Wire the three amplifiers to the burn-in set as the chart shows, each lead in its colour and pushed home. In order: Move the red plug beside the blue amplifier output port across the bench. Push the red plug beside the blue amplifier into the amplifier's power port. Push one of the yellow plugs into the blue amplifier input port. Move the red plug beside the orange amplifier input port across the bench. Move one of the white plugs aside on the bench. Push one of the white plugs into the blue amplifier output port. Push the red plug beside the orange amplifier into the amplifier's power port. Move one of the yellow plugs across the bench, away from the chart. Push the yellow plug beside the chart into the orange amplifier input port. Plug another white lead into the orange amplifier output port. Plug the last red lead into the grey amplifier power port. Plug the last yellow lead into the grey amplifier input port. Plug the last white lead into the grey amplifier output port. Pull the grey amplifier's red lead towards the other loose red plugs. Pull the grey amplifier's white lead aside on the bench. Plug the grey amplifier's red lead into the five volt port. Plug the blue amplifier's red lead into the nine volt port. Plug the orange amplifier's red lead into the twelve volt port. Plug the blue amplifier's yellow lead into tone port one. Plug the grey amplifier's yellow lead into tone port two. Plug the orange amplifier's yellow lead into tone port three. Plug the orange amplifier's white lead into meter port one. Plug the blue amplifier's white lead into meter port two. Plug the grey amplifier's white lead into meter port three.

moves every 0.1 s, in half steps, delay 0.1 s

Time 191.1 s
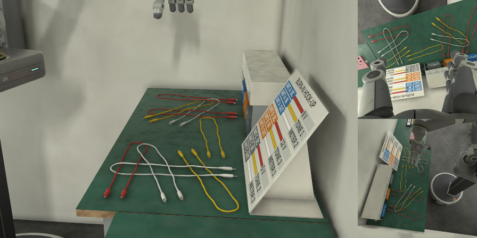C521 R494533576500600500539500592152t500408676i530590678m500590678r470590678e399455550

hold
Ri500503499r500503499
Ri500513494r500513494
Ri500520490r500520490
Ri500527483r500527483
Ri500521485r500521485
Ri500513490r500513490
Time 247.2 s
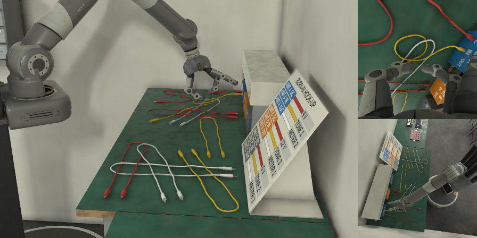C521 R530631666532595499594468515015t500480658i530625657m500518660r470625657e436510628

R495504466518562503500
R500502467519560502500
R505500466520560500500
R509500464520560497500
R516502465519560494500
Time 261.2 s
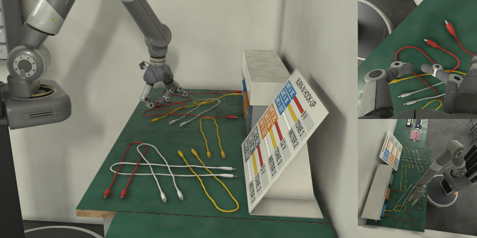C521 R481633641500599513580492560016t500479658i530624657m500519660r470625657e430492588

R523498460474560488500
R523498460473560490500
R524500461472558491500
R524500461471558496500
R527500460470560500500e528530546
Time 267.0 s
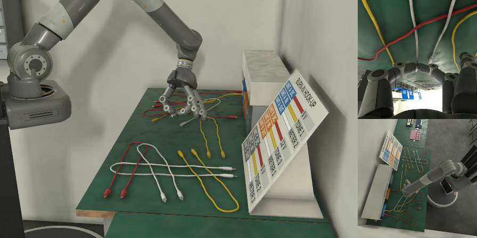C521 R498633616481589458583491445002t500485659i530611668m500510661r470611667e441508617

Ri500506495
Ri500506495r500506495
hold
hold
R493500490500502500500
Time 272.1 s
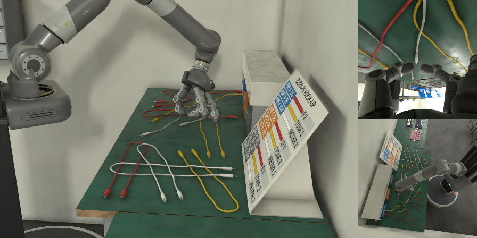C521 R508632609470588464565491424015t500480658i530625657m500518660r470625657e449515614

hold
hold
hold
hold
R498506496
R496514495500502500500
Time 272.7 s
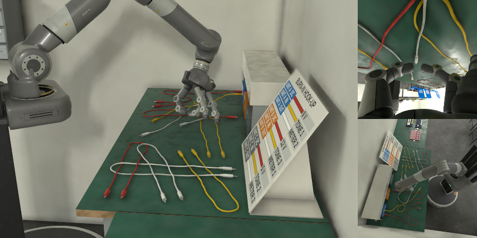C521 R508632609471589464565491424015t500480658i530625657m500518660r470625657e449515614

R495522494500504500500
R495526494
R497524498500502500500
R498518499
R500512500
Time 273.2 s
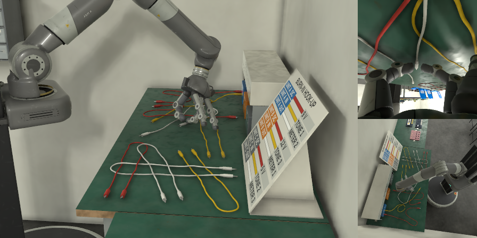C521 R507638608470589465563491423015t500480658i530625657m500518660r470625657e451517614

R500508500
R500504500
hold
Rt500499501
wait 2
Rt500504501m500495500
Rt500504500
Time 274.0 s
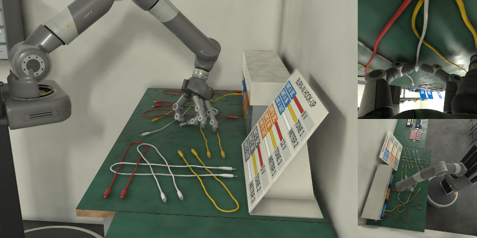C521 R507640608470589465563491423015t500480658i530625657m500518660r470625657e452518614

Rt500504500m500495500
Rt500504500m500495500
Rt500504500m500495500
Rm500495500
Rt500500499m500499499
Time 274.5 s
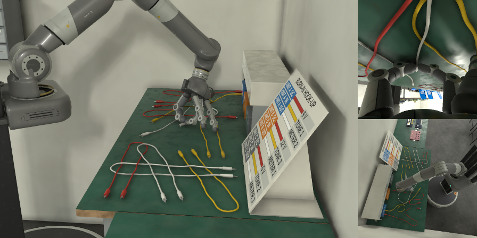C521 R507640608470589465563491423003t500485658i530625657m500511660r470625657e452518614

Rt500505496i500496503m500490493r500496503
Rt500511493i500493506m500481487r500493506
Rt500516490i500492506m500475482r500493506
R500500500i500492506r500492506
R500496500t500517489i500492506m500474482r500492506
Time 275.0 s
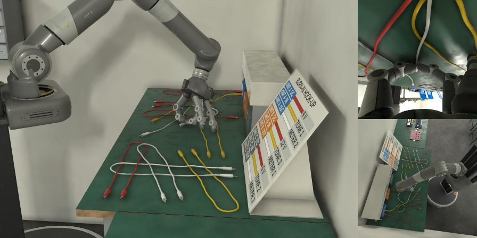C521 R507640608470589465563491423002t500485658i530619661m500510660r470619662e452518614

R503490502i500492506r500492506
R507486508i500492505r500492505
R510482510i500492505r500492505
R511480508t500514491i500492505m500479486r500492505
R508482506t500511493i500492505m500484490r500492505
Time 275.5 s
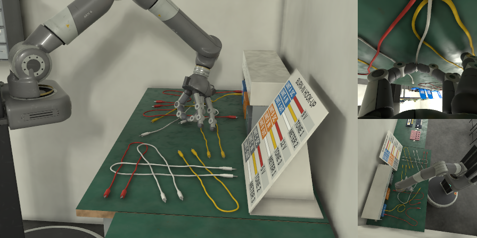C521 R509637609470589465563491423002t500485658i530609668m500510660r470607670e451517614

R503486502t500509495i500492505m500488493r500491504
R502490501i500491504r500495502
Ri500492504r500497501
Rr500497501
hold
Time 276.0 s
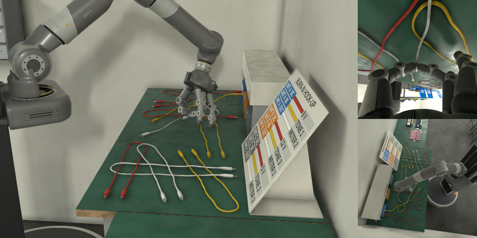C521 R510633610470589465563491423002t500485659i530596675m500510661r470596676e451517614

hold
R498498506500492500500
R495496514498484499500
R489496522498476496500
R484494528496468495500
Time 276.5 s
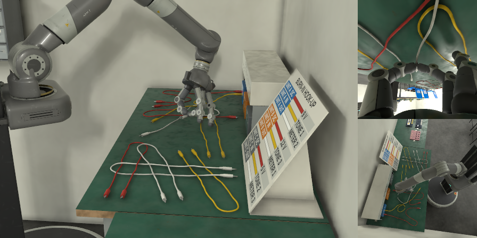C521 R509633612474589462569490429002t500485659i530594677m500510661r470594676e450516615

R483494532495460494500e464472515
R484494535496452492500t500509494i500501499m500486492r500501500
R485494534498444493500m500487492
R486492532498440493500t500510493m500485490
R493492530497440490500t500512492m500482488
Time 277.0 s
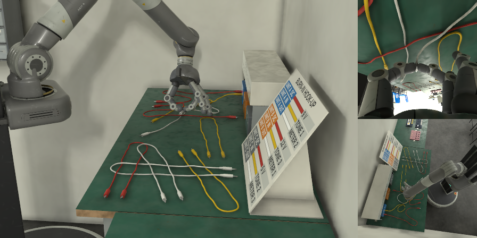C521 R505631620499588453593483467002t500485659i530594676m500510661r470595676e439508619

R502492527500440490500t500513491m500480486
R514494525502440491500t500515490m500478485
R522494527502440491500t500516489m500475483
R530494533503440490500t500517488m500474481
R537492538504438491500
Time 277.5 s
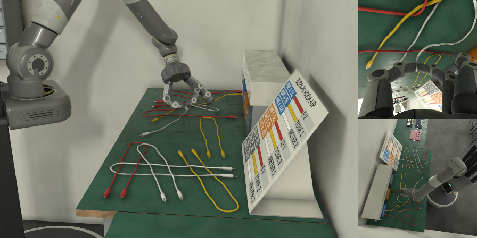C521 R509630629533587463594475524002t500485659i530595676m500510661r470595676e428499619

R545492544506438492500
R553494552506440492500
R557494563509440492500
R559494572510440493500
R557494581509442494500
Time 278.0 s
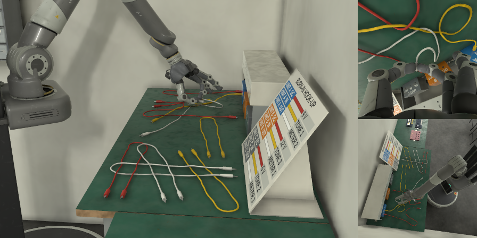C521 R523628645552585494563466570002t500485659i530595676m500510661r470595676e427497615

R553494585511446496500
R548496586510450497500
R545494584510452497500
R554498568510460497500
R569502552508470499500
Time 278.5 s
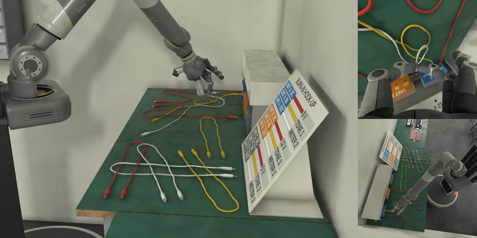C521 R536627669550583526521460589002t500485659i530595676m500510661r470595676e442504605

R574508525507484500500
R573516500
R556524492
R540528493503500500500i500499501m500475482r500499500
R524522495t500515490m500478485
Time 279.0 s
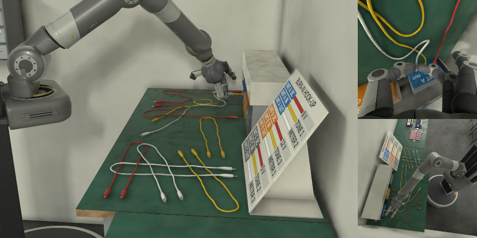C521 R553631674546582534512457589002t500485659i530595676m500510661r470595676e459519594

R512512497t500514491m500480487r500499500
Rt500510493i500497501m500485491r500498501
R503502500t500508494i500498501m500488492
Ri500499500r500499500
Ri500501499r500501499
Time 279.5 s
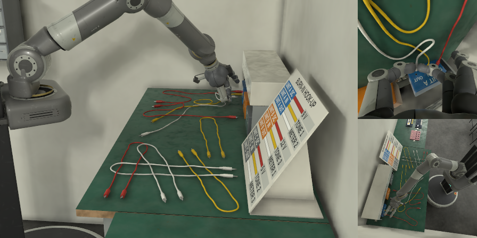C521 R556634673547582534511456589002t500485658i530592677m500510661r470592677e462523594

hold
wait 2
Ri500510496m500488493r500510495
Ri500516492r500516492
Ri500516491r500516491
Ri500515490r500515490
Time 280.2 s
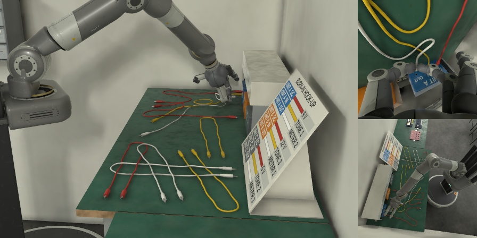C521 R556634673547582534512456589002t500485658i530605671m500510661r470605671e462523594

Ri500515489r500514490
Ri500512491
Ri500508494r500507495
Ri500505496r500505496
hold
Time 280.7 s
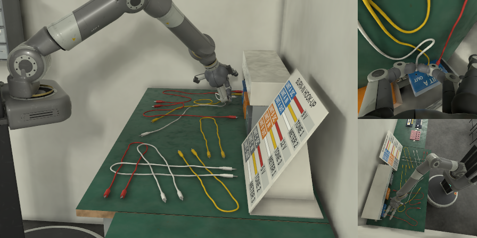C521 R556634673547582534512456589002t500485658i530623658m500510661r470622659e462523594

hold
R504498498
R507496498
R507496498
R508498499
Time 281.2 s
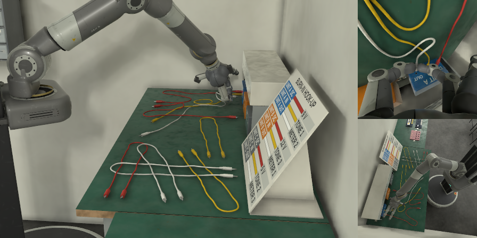C521 R557633673547582534512456589002t500485658i530625657m500510661r470624657e462524594

R508500499
R508500499
R508500499
R507502500
R504502501
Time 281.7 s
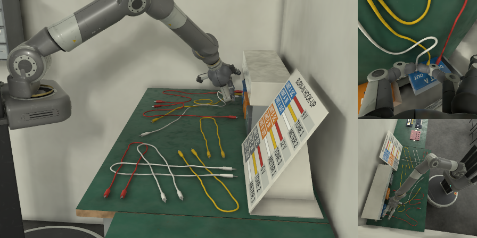C521 R559633673547582534512456589002t500485658i530625657m500510661r470624657e464525593

R504502501
R506500499
R506500499
R507500498
R508500499
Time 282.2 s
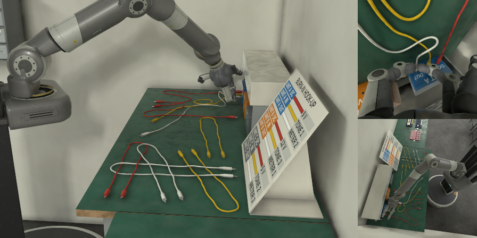C521 R561633673547582534512456589002t500485658i530625657m500510661r470624657e464527593

R510500497
R511500498
R510498497
hold
hold
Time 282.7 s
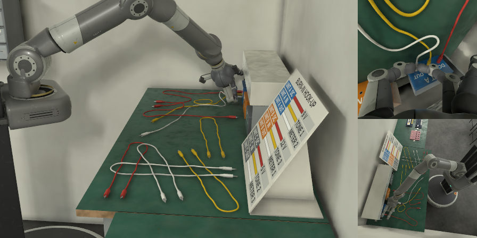C521 R562633673546582534512456589002t500485658i530625657m500510661r470624657e465528592

hold
hold
R501500498t500504497m500494497r500501499
R500500500t500500499m500499500r500501500
R497502500t500498500m500501500
R496504502t500497500m500503500r500499501
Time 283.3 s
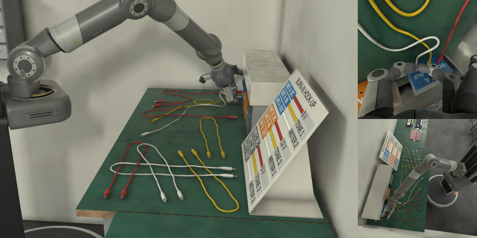C521 R562633673547582534512456589002t500485658i530625657m500510661r470625656e465528592

R496508505500498500500t500496500m500505500
R496512505t500495500m500508500
R498510503500498500500t500497500m500506500
R496506502
R497504500r500501499e502502494
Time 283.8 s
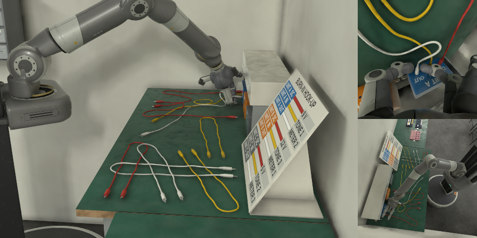C521 R561636674546582535510456589014t500480658i530625657m500517661r470624657e466529593

Rm500500499
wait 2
Rt500501500
hold
Rt500505500m500496500
Rt500505500m500495500
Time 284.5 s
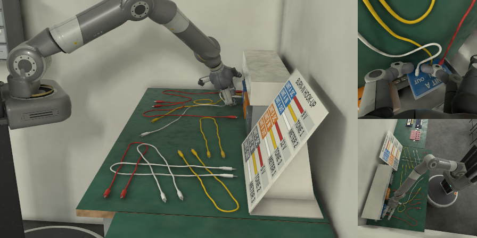C521 R561636674546582535510456589015t500480658i530625657m500518660r470625657e466529592

Rt500505500
Rt500504500m500495500
Rt500504500m500495500
Rt500504500m500499500
Rt500503498i500499501m500495497r500499501
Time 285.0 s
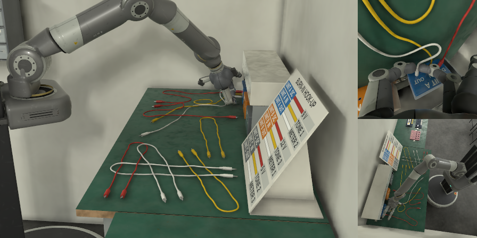C521 R561636674546582535510456589003t500486658i530625657m500512660r470625657e466529592

Rt500509494i500494505m500484491r500494505
Rt500514490i500493506m500475484r500493506
Rt500515490i500492506m500474483r500492506
Ri500492506r500492506
Rt500515491i500492506r500492506
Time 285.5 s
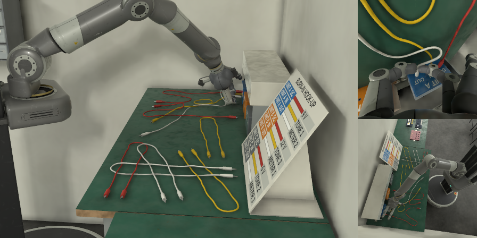C521 R561637674546582535510456589000t500488656i530617663m500509659r470617663e466529592

Rt500513492i500492505m500478486r500492505
Rt500510495i500492505m500483490r500492505
Rt500509495i500492505m500484491r500492505
Rt500510494i500508495m500483489r500507495
Ri500515490r500514489
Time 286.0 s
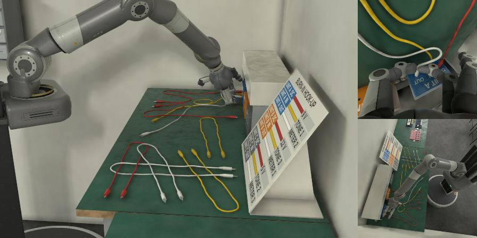C521 R560636674546581535510456589000t500488657i530605671m500509659r470609668e466529592

Ri500515489r500514489
Ri500512490r500513489
Rr500506495
Rr500502499
hold
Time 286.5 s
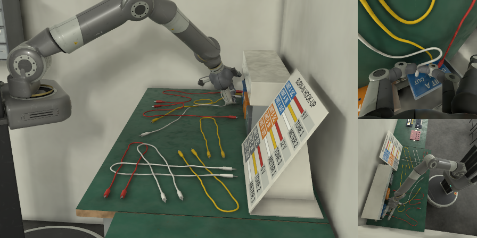C521 R561636674546582535510456589000t500488657i530625656m500509659r470627655e466529592

hold
hold
hold
R506496499
R510496497
R516496495
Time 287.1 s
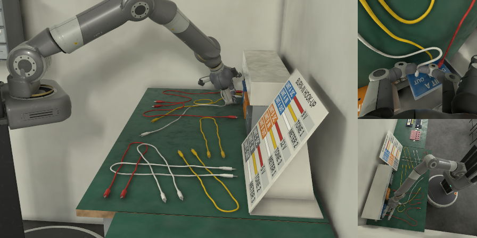C521 R561636674546582535510456589000t500488657i530626656m500509659r470626656e466529592

R521494496
R525494494
R528494493
R529494492r500501499
R527494490
